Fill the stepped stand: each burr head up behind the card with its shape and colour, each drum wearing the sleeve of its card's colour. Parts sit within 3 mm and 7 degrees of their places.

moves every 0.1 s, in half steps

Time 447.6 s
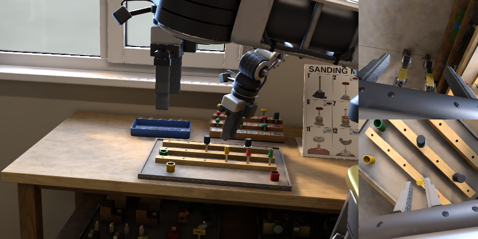C517 R540605557477595520566500576024e608521580 L500553449500600500515500599110e510507378

hold
hold
hold
hold
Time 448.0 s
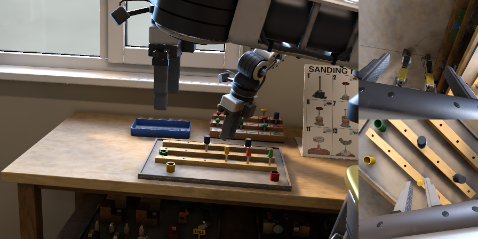C517 R540605557477595520566500576024e607521580 L500553449500600500515500599110e509507378

R502506500
R502512500
R502514500
R500512500
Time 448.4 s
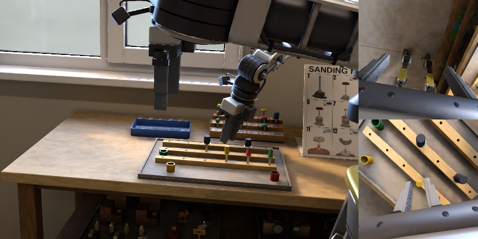C517 R540607557478595520566500575024e607521580 L500553449500600500515500599110e509507378

hold
hold
hold
R500512500
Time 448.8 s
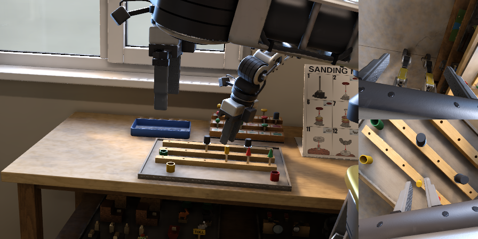C517 R540608557477595520566500576024e606522580 L500553449500600500515500599110e509507378

R500526500
R500532500
R502532500
R500524500
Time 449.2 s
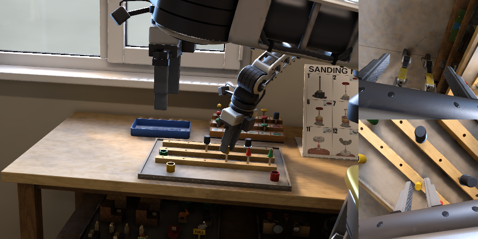C517 R540614557477595520566500576024e604525580 L500553449500600500515500599110e509507378

R500514500
hold
R500502500
R500500500498500500483
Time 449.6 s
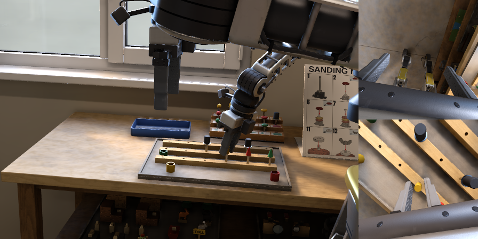C517 R540616557477595520566500576024e603526580 L500553449500600500515500599110e509507378

hold
hold
R500500500
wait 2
R500492500
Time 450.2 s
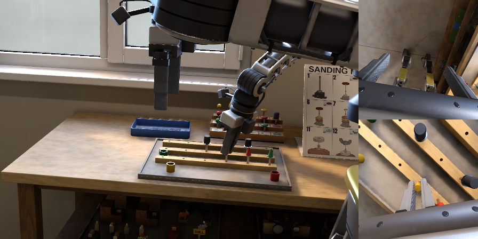C517 R540616557477596519566501576012e604525580 L500553449500600500515500599110e509507378

R500480500
R500462500500502500500
R500446504
R498436522502504500500
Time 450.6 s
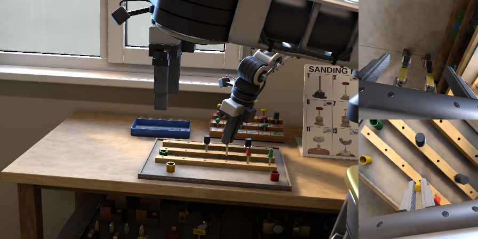C517 R540606557478596519566501575012e606522580 L500553449500600500515500599110e509507378

R497436544500508500500
R497448568500512500500
R499464588500516500500
R502478600500518500500
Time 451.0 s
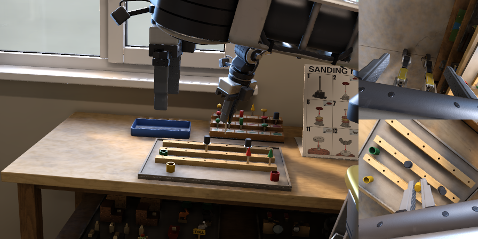C517 R540597571479596521573500569012e614514579 L500553449500600500515500599110e509507378

R504488606500518500500
R510496606500518500500
R512500603502520500500
R516500603502522500500e504504500
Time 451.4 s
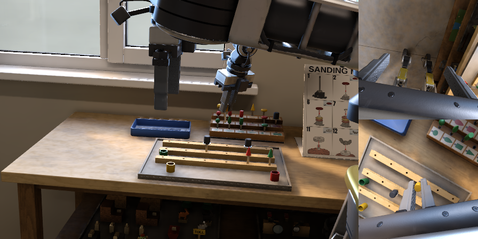C517 R542595594483596524582500558012e616511578 L500553449500600500515500599110e509507378

R518500603500522500500e498512502
R522500603500520500500
R526500600502520500500
R530500600502520500500
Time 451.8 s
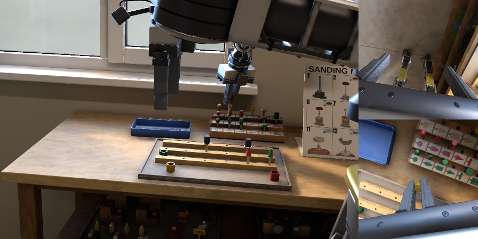C517 R547595619487596526591500542012e615513578 L500553449500600500515500599110e509507378

R532500598500520500500
R538500597500520500500
R540500595502518500500
R539502587502514500500
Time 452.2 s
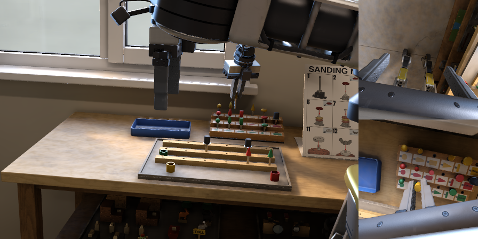C517 R555595640491596528596501529012e611516580 L500553449500600500515500599110e509507378

R536508577502512500500
R531514566502510500500
R526520552500506500500
R519526537500504500500
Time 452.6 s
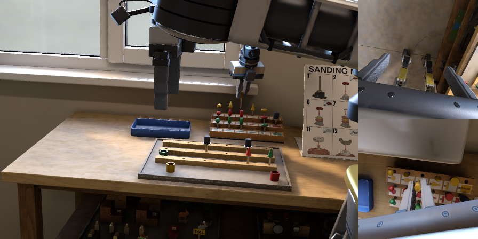C517 R562599653492596528597501523012e604522581 L500553449500600500515500599110e509507378

R514528521
R507522510
R502514504
hold
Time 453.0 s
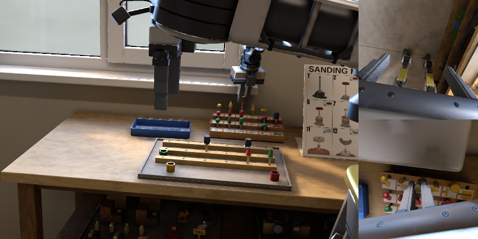C517 R563604655493596528597501523012e600526581 L500553449500600500515500599110e509507378

hold
hold
R500500500
R500504500
R500508500
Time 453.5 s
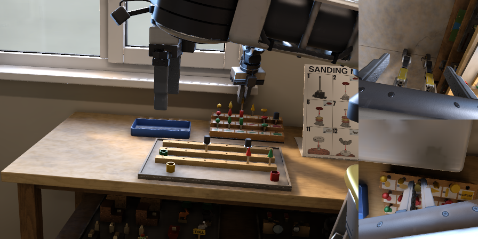C517 R563604655493596528597501523012e600526581 L500553449500600500515500599110e509507378

R500510500
R500510498
R500512498
R500512500
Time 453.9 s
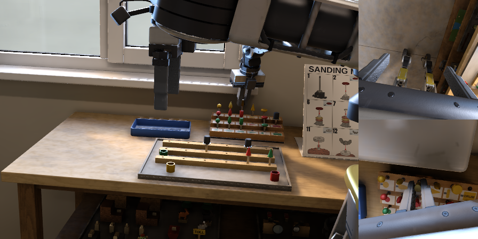C517 R563607655493596528597501523012e599528580 L500553449500600500515500599110e509507378

R500512500
R500510500
R500510500
R500510500
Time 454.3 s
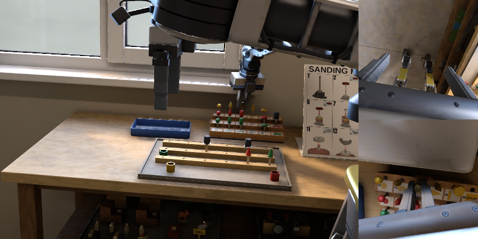C517 R563609655493596528597501523012e598529580 L500553449500600500515500599110e509507378

R500508500
hold
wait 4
R498498500
hold
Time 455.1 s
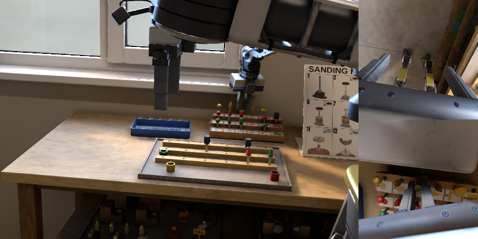C517 R563610655493596528597501523012e598530580 L500553449500600500515500599110e509507378

hold
R500502500500500500510
R500502500500500500507
R500500500
